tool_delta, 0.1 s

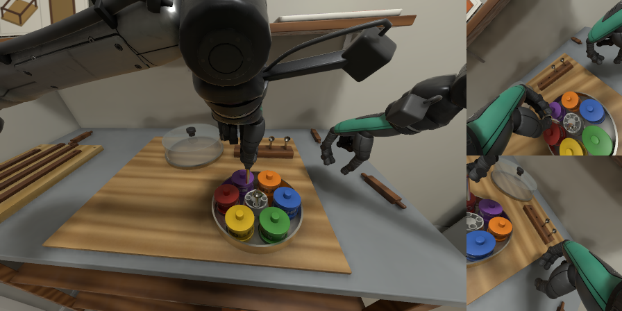R 234 234 284, 1 100 1, -41 -1 91, 23, tips 15 27 124, 23 66 125, 6 66 125, -10 40 66, -22 39 60. L 22 175 234, 1 100 3, -10 3 -99, 2, tips 15 -38 124, 24 -56 125, 6 -55 125, -10 -42 56, -22 -42 51. Base. Camera 329, -2 58 82, 100 4 0

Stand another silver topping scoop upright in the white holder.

R500500500500500500501t500500500i500500500m500500500r500500500l500500500 L501501521496502500498t501490496i499506498m501504498r500500500l500500500 B500500500
